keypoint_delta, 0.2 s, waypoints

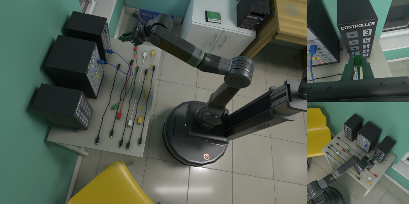R -57 753 627, -74 64 19, 25 0 97, 17. Base. Camera 1754, 11 93 36, 99 -11 0

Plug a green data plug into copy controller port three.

R462502509504500504493500472 B500500500
